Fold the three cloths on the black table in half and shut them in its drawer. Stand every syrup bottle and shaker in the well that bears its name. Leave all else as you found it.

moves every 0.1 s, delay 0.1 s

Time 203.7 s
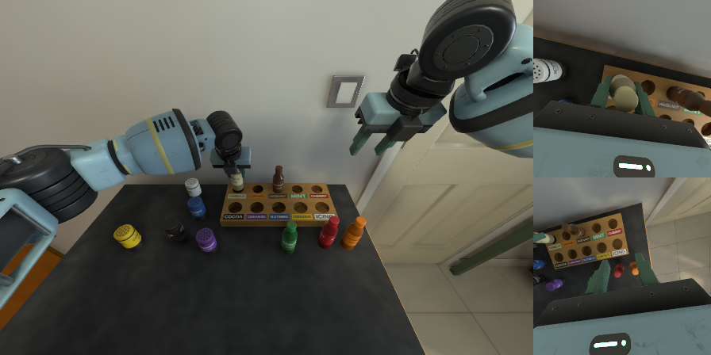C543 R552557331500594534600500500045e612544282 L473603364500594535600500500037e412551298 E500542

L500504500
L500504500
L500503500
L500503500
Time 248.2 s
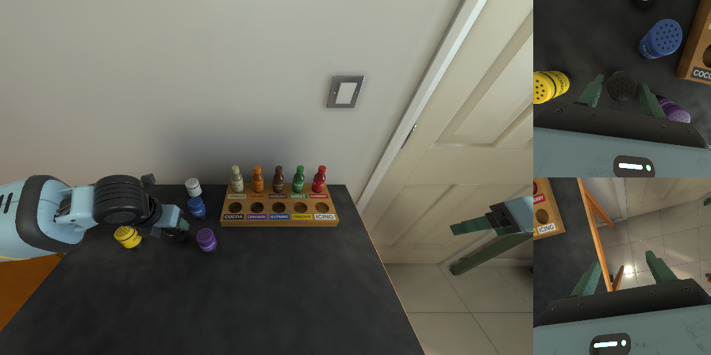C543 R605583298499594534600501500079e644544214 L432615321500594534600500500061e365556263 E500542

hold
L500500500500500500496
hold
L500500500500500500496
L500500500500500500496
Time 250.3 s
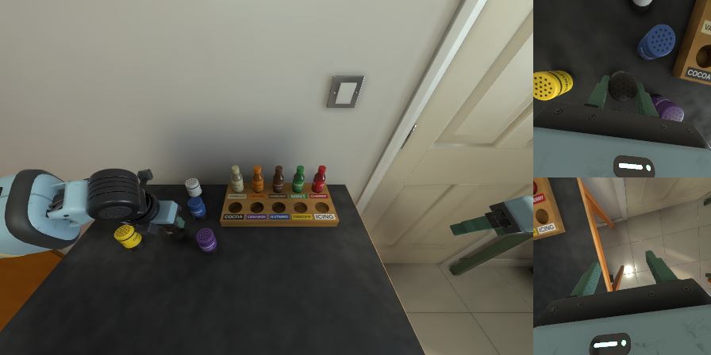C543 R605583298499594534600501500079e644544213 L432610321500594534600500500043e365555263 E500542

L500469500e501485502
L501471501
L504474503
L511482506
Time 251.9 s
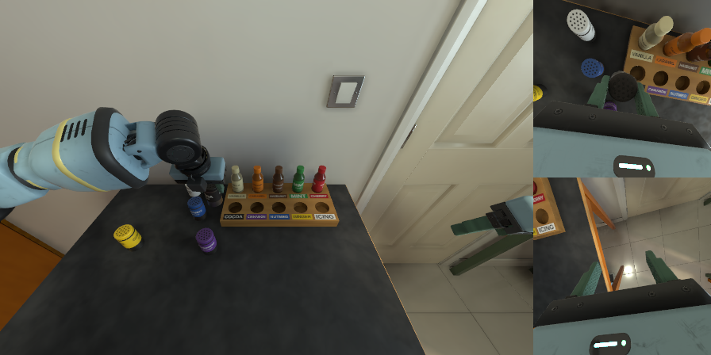C543 R605583298500594534600501500079e644544213 L461592337500594534600500499043e390547288 E500542

L520511511
L515518508
L511522506
L507521503e507507503
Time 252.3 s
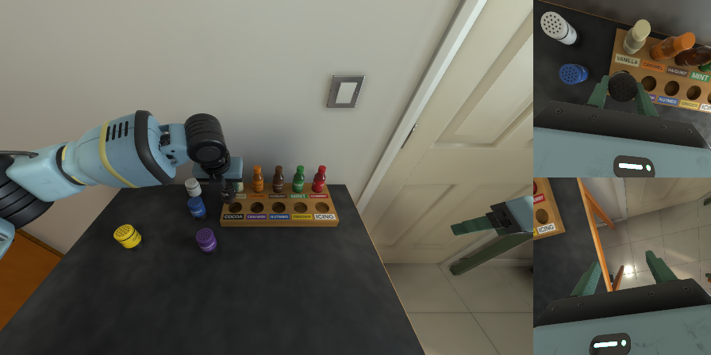C543 R605583298500594534600501500079e644544213 L470597342500594534600500499043e399550293 E500542

L504515502
L502507501
hold
hold
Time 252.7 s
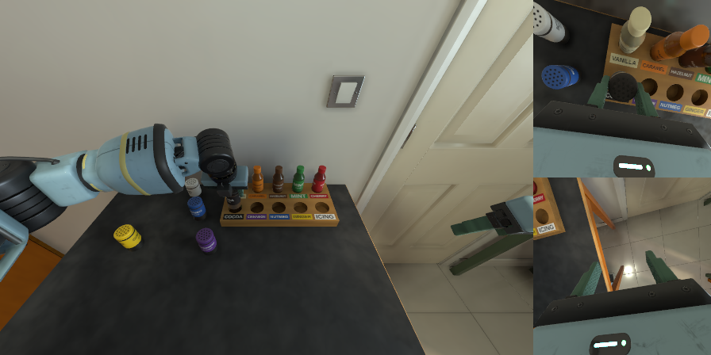C543 R605583298499594534600501500079e644544213 L472604343501594534600500499043e401552294 E500542

hold
L500501499
L500503497
L501504497
L501504498
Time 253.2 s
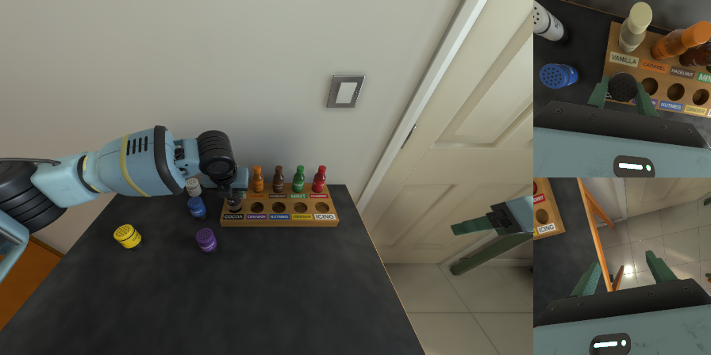C543 R605583298499594534600501500079e644544213 L472605342501594535600500499043e401553294 E500542

L500504499
L500504500
L500503500
L500503500
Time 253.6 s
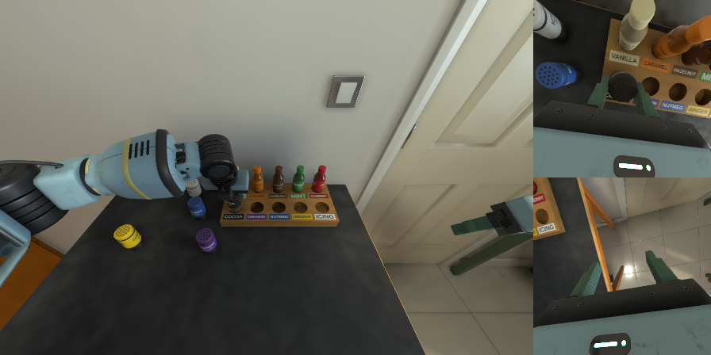C543 R605583298499594534600501500079e644544213 L473606342501594534600500499043e401554294 E500542

L500503500
L500504500
L500504500
L500505500
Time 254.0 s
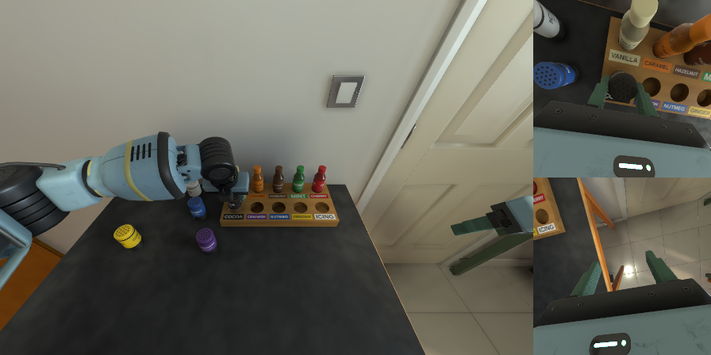C543 R605583298499594534600501500079e644544213 L473608342501594534600500499043e401555294 E500542

L500504500
L500504500
L500504500
L500504500
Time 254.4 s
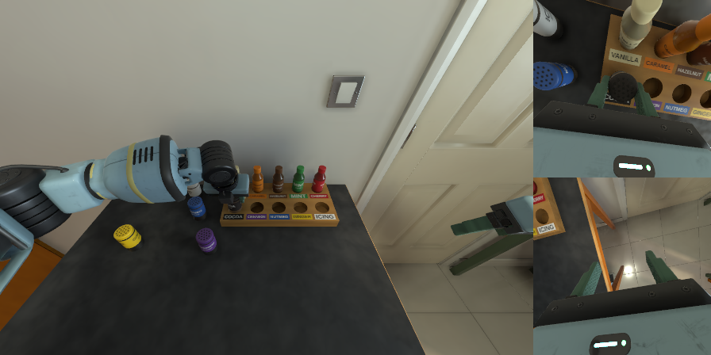C543 R605583298499594534600501500079e644544213 L472610342501594534600500499043e401556294 E500542

L500503500
L500503500
L500503500
L500503500
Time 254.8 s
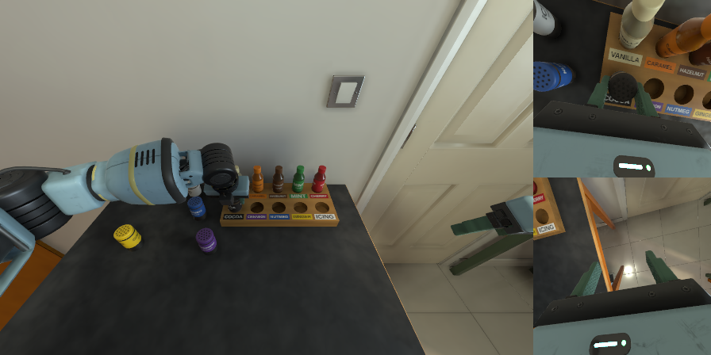C543 R605583298499594534600501500079e644544213 L472611342501594534600500499043e401557293 E500542

L500503499
L500504499
L500500500
hold
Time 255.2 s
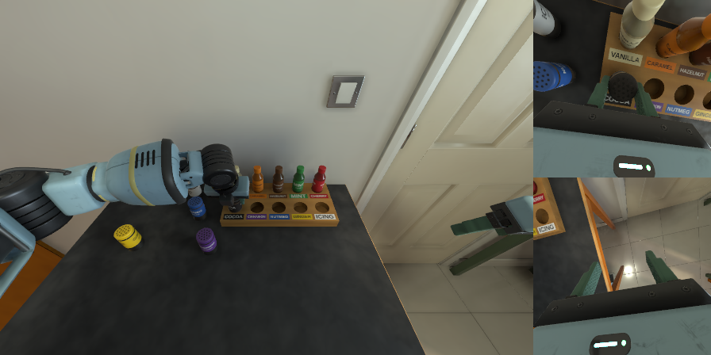C543 R605583298499594534600501500079e644544214 L472611342501594535600500499043e401557294 E500542

hold
hold
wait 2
L500500500500500500512
hold
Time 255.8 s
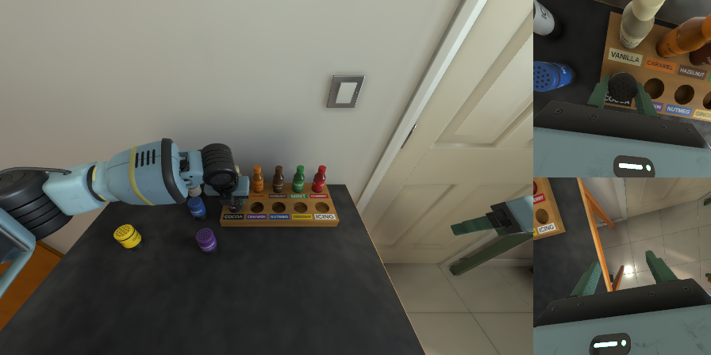C543 R605583298499594534600501500079e644544213 L472611342501594534600500499043e401557293 E500542

hold
hold
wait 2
L500494497
L500486495
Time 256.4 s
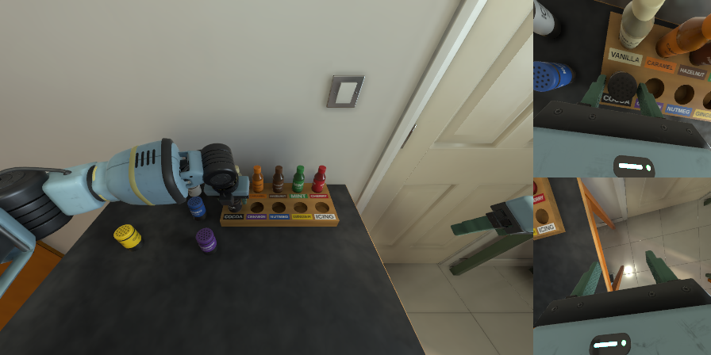C543 R605583298499594534600501500079e644544213 L472611342501594534600500499055e401557293 E500542

L500477491
L499472488
L496475483
L492483478
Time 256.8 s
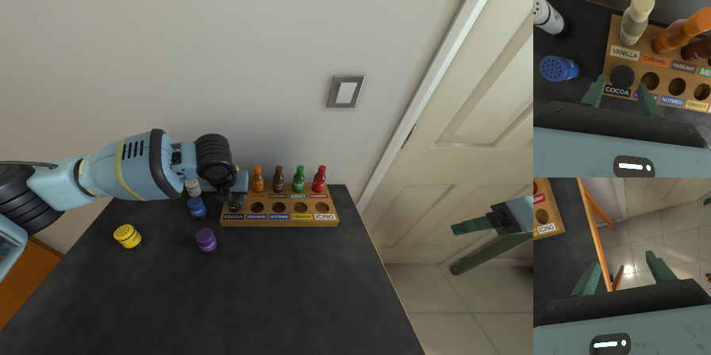C543 R605583298499594534600501500079e644544213 L472603339501594535600500499055e399553293 E500542

L488491473e484493492
L486497470499499500500
L484500469
L484500468500500500503
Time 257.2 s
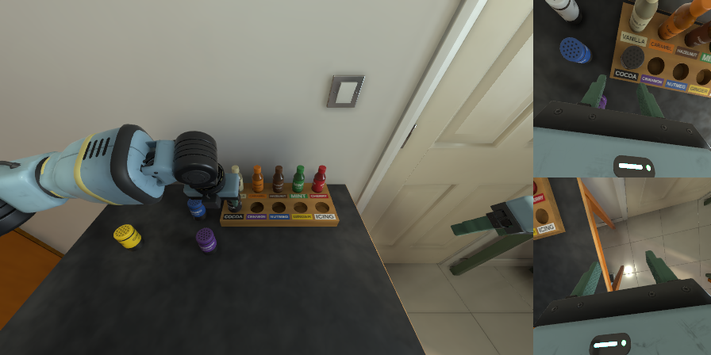C543 R605582298499594534600501500079e644544213 L468598327501594534600500499055e393550290 E500542

L485500468500500500500
L485501469
L486504473
L488507478e487500489
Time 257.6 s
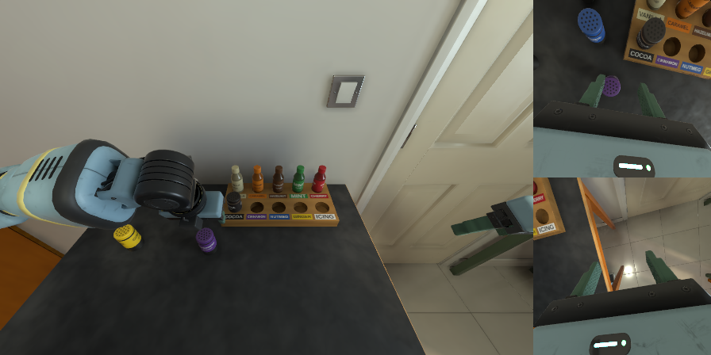C543 R605582298499594534600501500079e644544213 L461598314501594535600500499058e384551284 E500542

L492509488
L496509496
L499507499
hold
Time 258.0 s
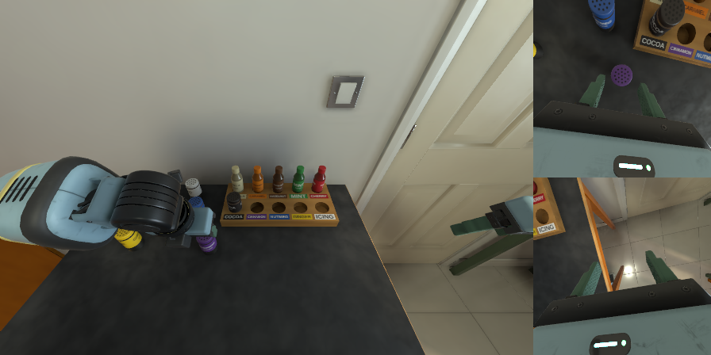C543 R605583298499594534600501500079e644544214 L457602308500594534600500499058e380552281 E500542

hold
L500503501
L500507503
L500511504
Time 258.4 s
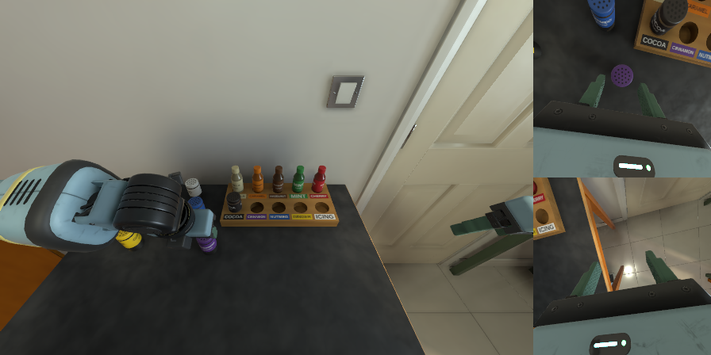C543 R605583298499594534600501500079e644544214 L457603308500594534600500499058e380553281 E500542

L500514505
L500515505
L500516505
L500516505
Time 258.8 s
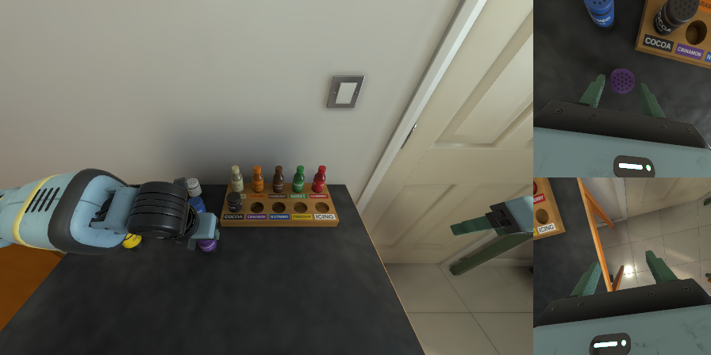C543 R605583298499594534600501500079e644544213 L457609310500594534600500499058e380556281 E500542

L500515506
L501511504
L500508503500500501500
hold
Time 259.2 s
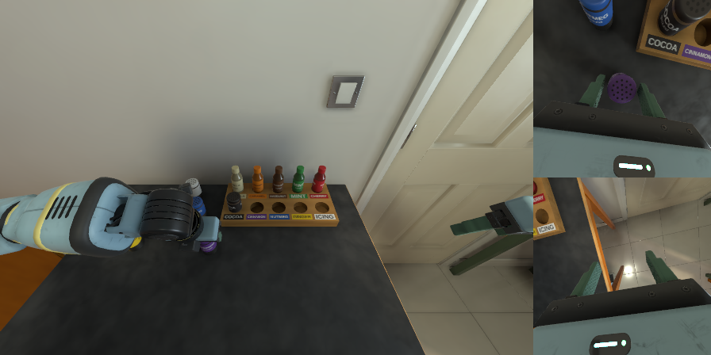C543 R605583298499594534600501500079e644544213 L457615312500594534600500499058e381559281 E500542

hold
hold
L500500500500500500496
hold
L500500500500500500496
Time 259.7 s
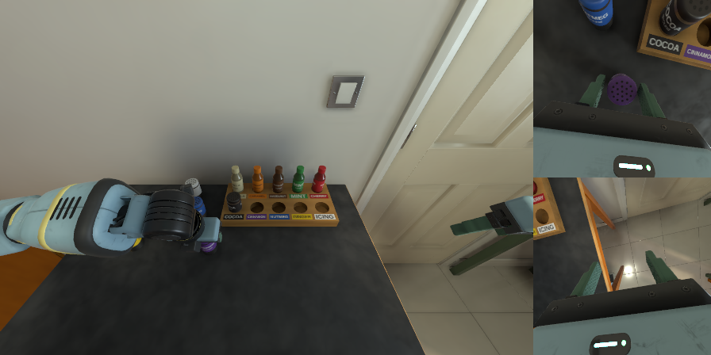C543 R605583298499594534600501500079e644544213 L457615312500594534600501499055e381560281 E500542

L500500500500500500496
L500500500500500500496
L500500500500500500496
L500500500500500500496
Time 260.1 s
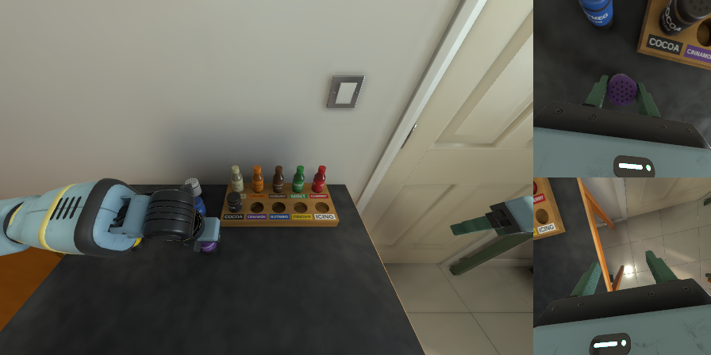C543 R605583298499594534600501500079e644544213 L457615312499594534600501499047e381560281 E500542

L500500500500500500496
L501500500500500500496
hold
L500500500500500499496
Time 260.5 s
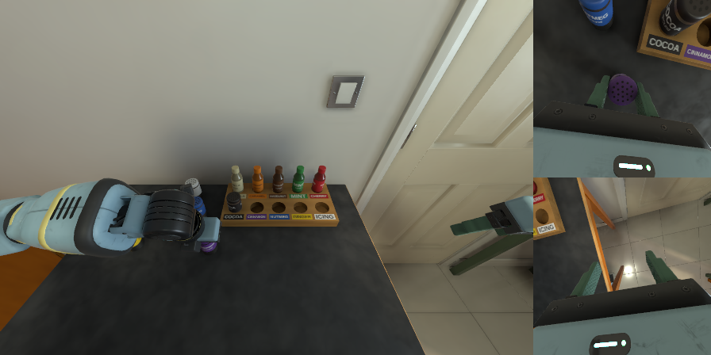C543 R605583298499594534600501500079e644544213 L457615312499594534600501499043e382560281 E500542

hold
L500500500500500500500
hold
hold
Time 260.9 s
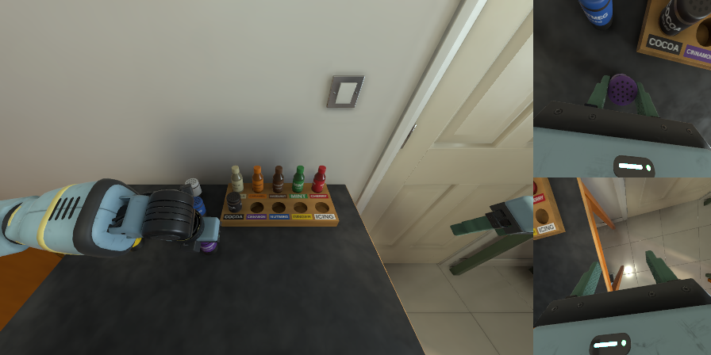C543 R605583298499594534600501500079e644544213 L457615312500594534600500499043e381560281 E500542

L500494500
L500487500
L500478500e500486502
L501473500e501483503
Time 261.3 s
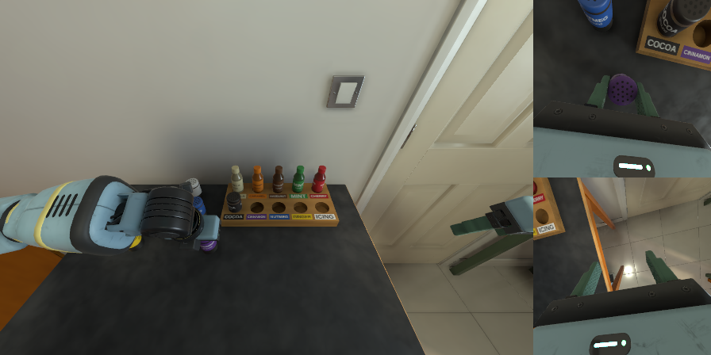C543 R605583298499594534600501500079e644544213 L457613312500594534600500499043e381559281 E500542

L506475502e505486506
L512481504e511490510
L520489507
L526495508
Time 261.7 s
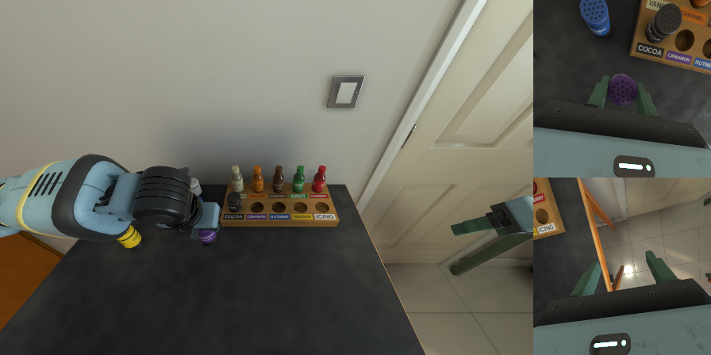C543 R605583298500594534600501500079e644544213 L460602313500594534600500499043e384553283 E500542

L529498509
L530499510
L530499510
L529499509
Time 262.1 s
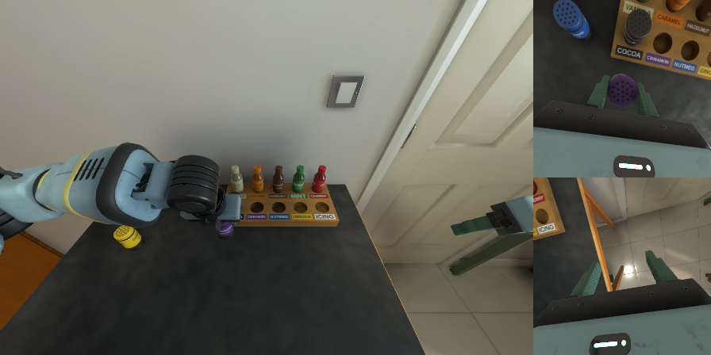C543 R605582298500594534600501500079e644544213 L472601317500594534600500499043e395553291 E500542

L527500511e528497512
L525500514
L522500519
L517501523
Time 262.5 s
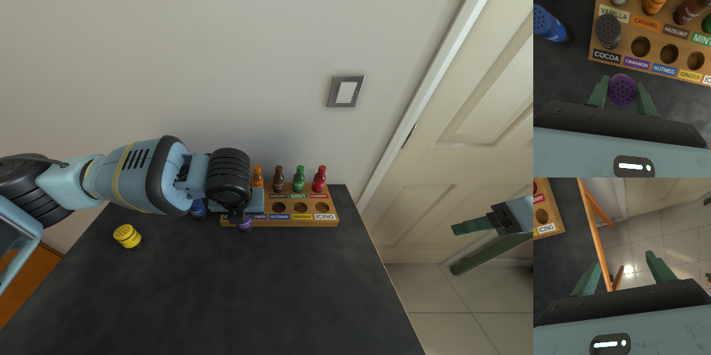C543 R605582298500594534600501500079e644544213 L484601322500594534600501500043e407552296 E500542

L513503527
L510504528
L505505529
L502505528
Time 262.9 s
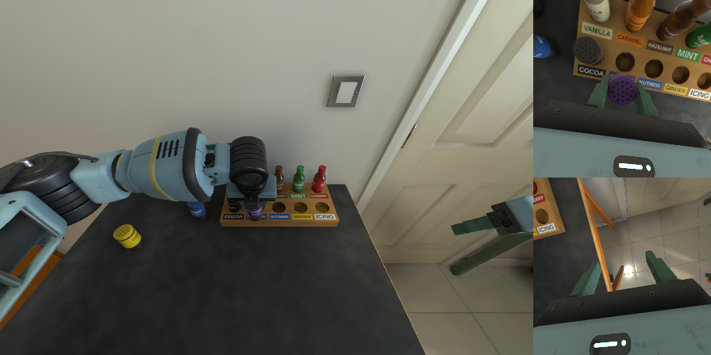C543 R605582298500594534600501500079e644544213 L490602333500594534600500500043e415553298 E500542

L500505523e506499501
L500504516
L500501508
L500501502
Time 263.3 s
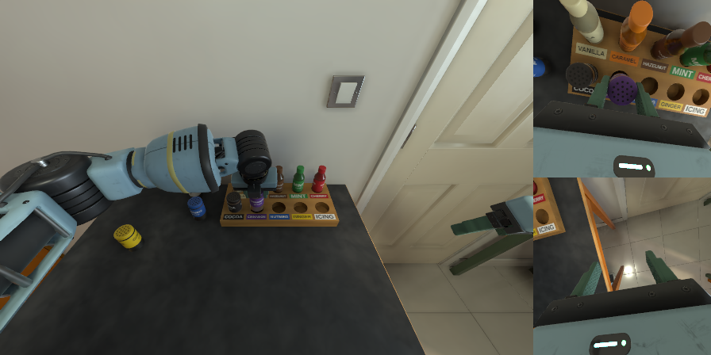C543 R605583298500594534600501500079e644544213 L490604343500594534600500499043e418553299 E500542

hold
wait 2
L499502500
L499504499
L500505499
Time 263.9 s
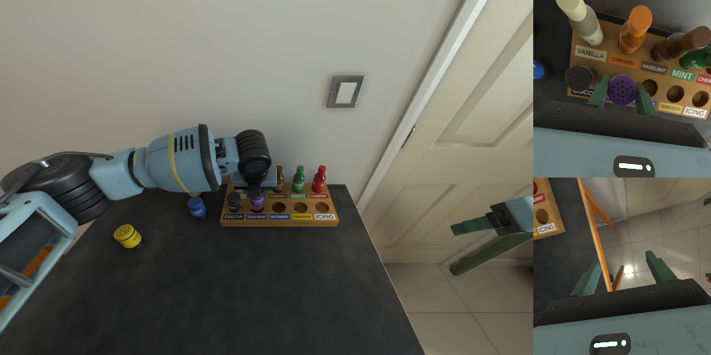C543 R605583298499594534600501500079e644544213 L490605344500594534600500499043e418554299 E500542

L500504500
L500504500
L500504500
L500503500
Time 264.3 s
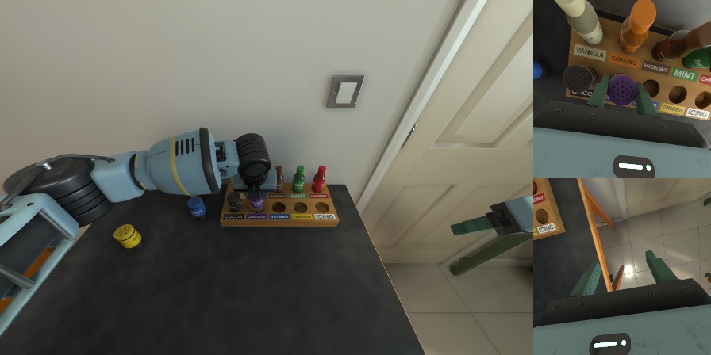C543 R605583298499594534600501500079e644544213 L490607343500594534600500499043e418555299 E500542

L500503500
L500504500
L500505500
L500504500
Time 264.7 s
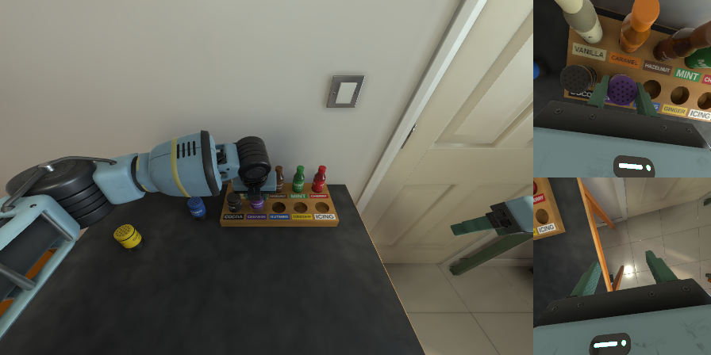C543 R605583298499594534600501500079e644544213 L490609343500594534600500499043e418556299 E500542

L500504500
L500504500
L500504500
L500504500
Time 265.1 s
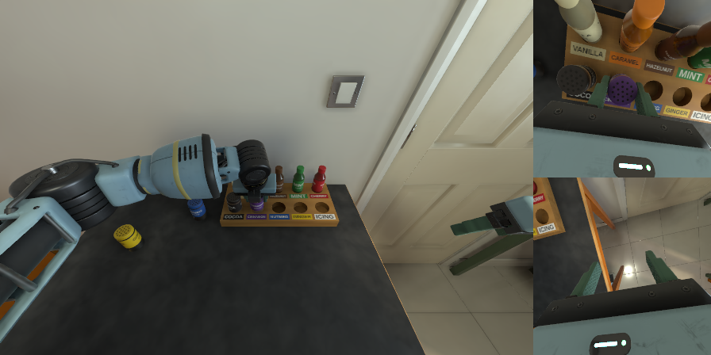C543 R605583298499594534600501500079e644544213 L490610343500594534600500499043e418557299 E500542

L500504500
L500503500
L500503500
L500503499
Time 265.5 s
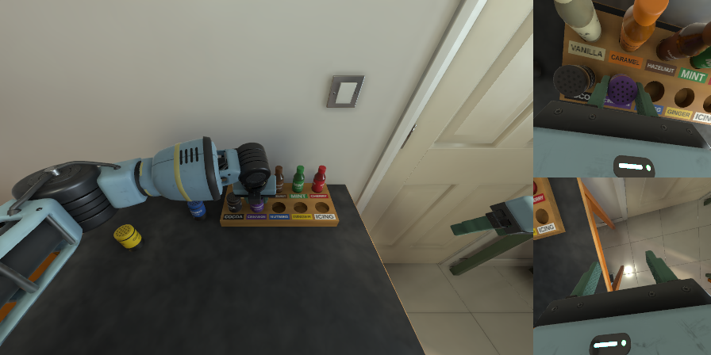C543 R605583298499594534600501500079e644544213 L490612344500594534600500499043e418558299 E500542

hold
L500500500
hold
hold
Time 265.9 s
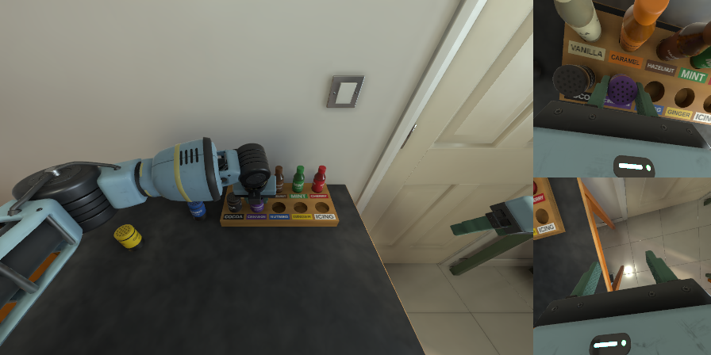C543 R605583298499594534600501500079e644544213 L490612344500594534600500499043e418558299 E500542

hold
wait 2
L500500500500500500510
hold
hold
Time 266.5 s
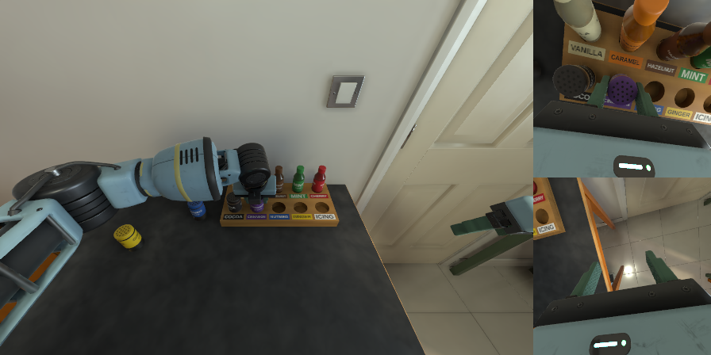C543 R605583298499594534600501500079e644544213 L490612344500594534600500499050e418558299 E500542

hold
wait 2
L500493497
L500485494
L499475491
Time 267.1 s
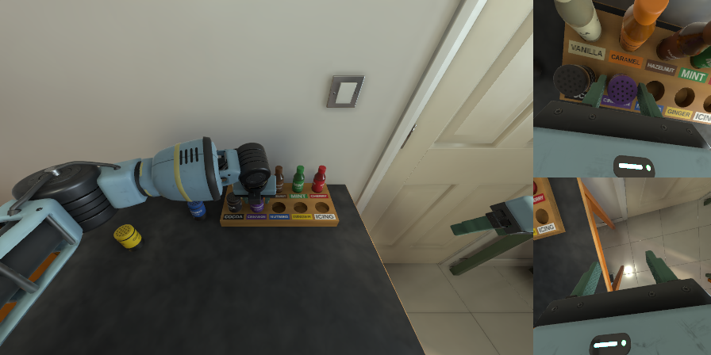C543 R605583298499594534600501500079e644544213 L490611343500594534600500499053e417557299 E500542

L496471489
L488475491
L478484493
L468493495e471494491
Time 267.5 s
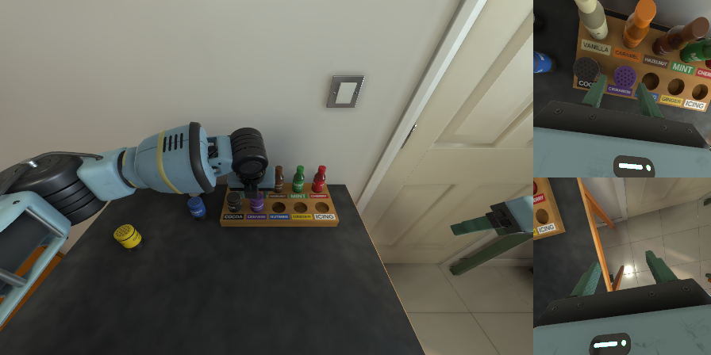C543 R605583298499594534600501500079e644544213 L488600339500594534600500499053e414553298 E500542

L464498496500500500503e466496488
L462499496
L461500496
L461499497
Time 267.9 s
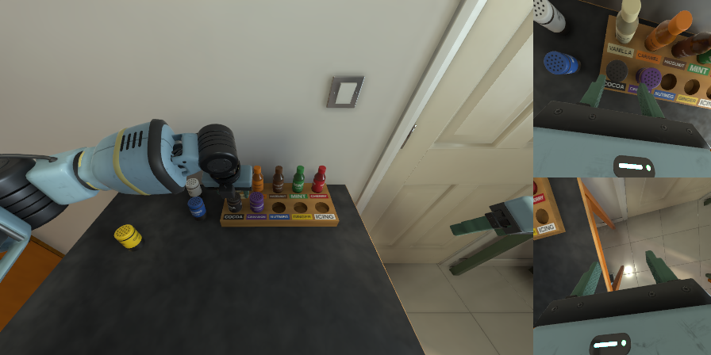C543 R605583298499594534600501500079e644544213 L473598337500594534600500499056e400551294 E500542

L461500497
L461500497
L462501497e471497479
L465503498
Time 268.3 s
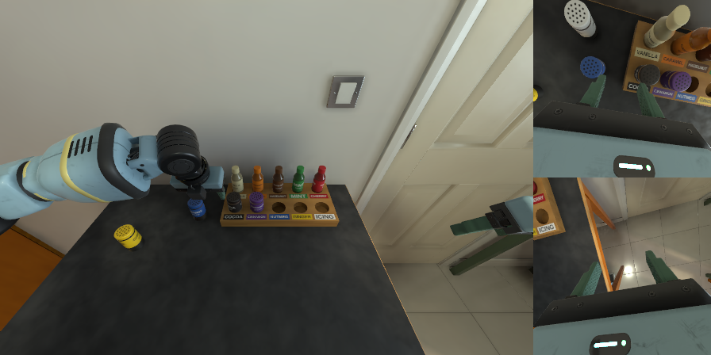C543 R605583298499594534600501500079e644544213 L456598336500594534600500499056e386552285 E500542

L470506500
L480509501
L490510503
L497507503
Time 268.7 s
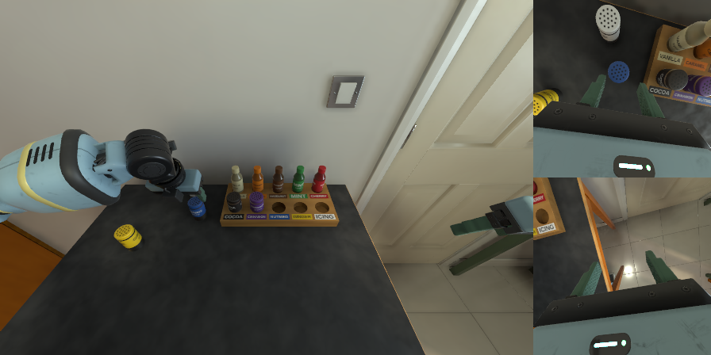C543 R605583298499594534600501500079e644544213 L444600336500594534600500499056e377552278 E500542

hold
hold
hold
L500503501
L500506502
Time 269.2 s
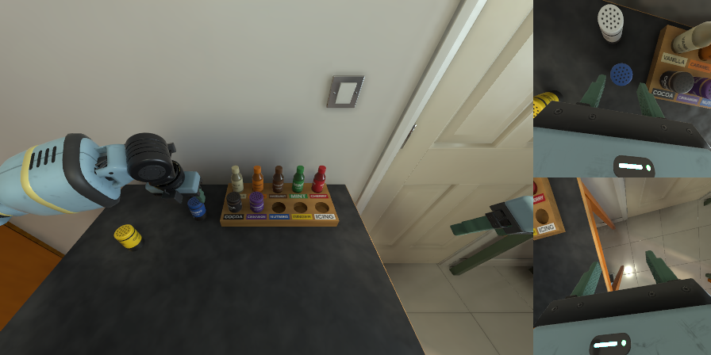C543 R605583298499594534600501500079e644544213 L443602336500594534600500499056e377553278 E500542

L500510504
L500513505
L500516506
L500516506
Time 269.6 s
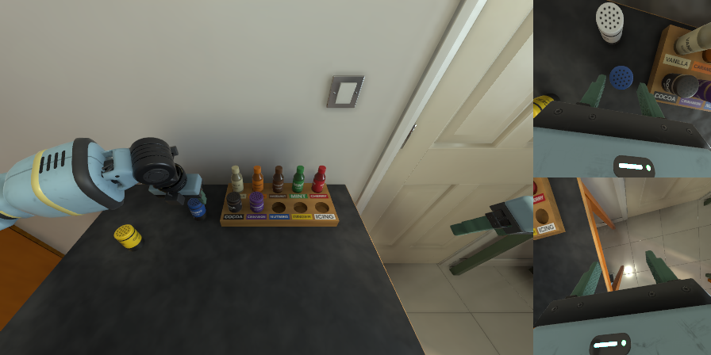C543 R605583298499594534600501500079e644544213 L443606338500594534600500499056e377555278 E500542

L500515506
L499515505
L499512504
L500508503
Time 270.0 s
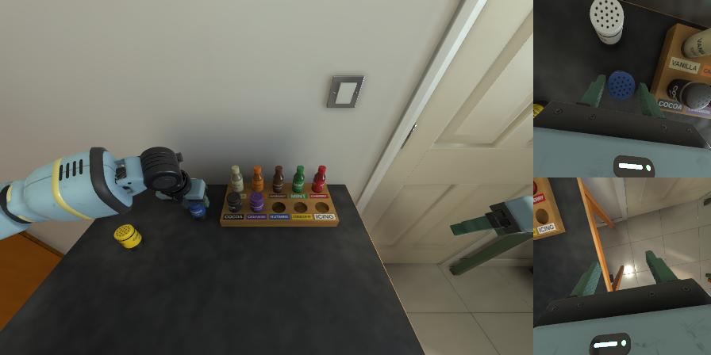C543 R605583298499594534600501500079e644544213 L443613340500594534600500499056e378558279 E500542

hold
hold
hold
hold
L500500500500500500496
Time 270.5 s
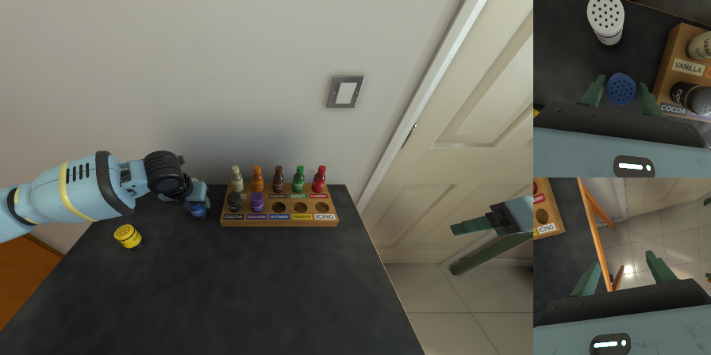C543 R605583298499594534600501500079e644544213 L443615341500594534600500499056e379559279 E500542

hold
hold
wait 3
L500500500500500500496
hold
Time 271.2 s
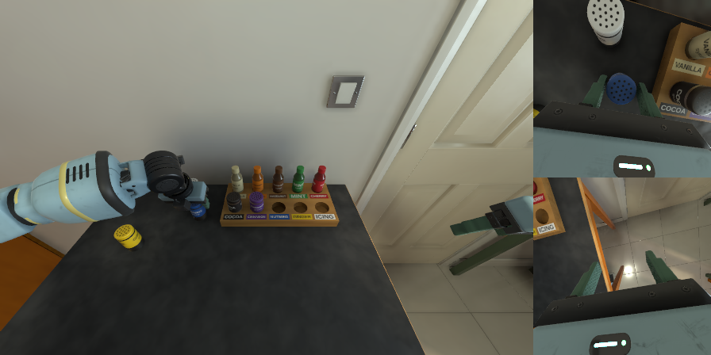C543 R605583298499594534600501500079e644544213 L443615341500594534600500499048e379559279 E500542

L500500500500500500496
hold
L500500500500500500496
hold
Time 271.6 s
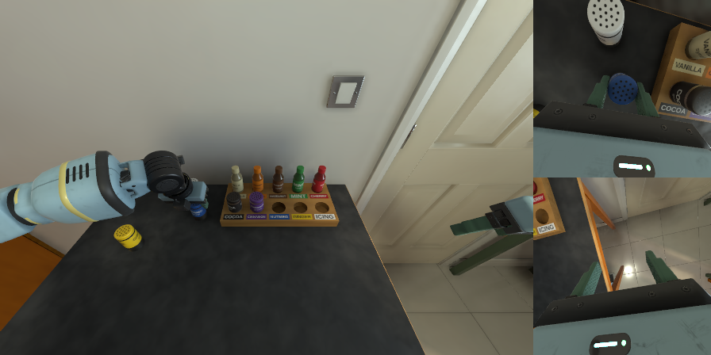C543 R605583298499594534600501500079e644544213 L443615341500594534600500499043e379559279 E500542

L500500500500500500496
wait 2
L500494500e500494501
L500487500
L501478500
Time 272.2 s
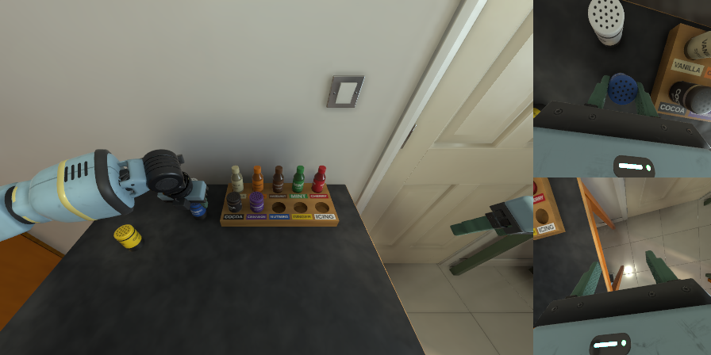C543 R605583298499594534600501500079e644544213 L443613341500594534600500499043e379558279 E500542

L502474498
L507476494
L513483488
L519490484
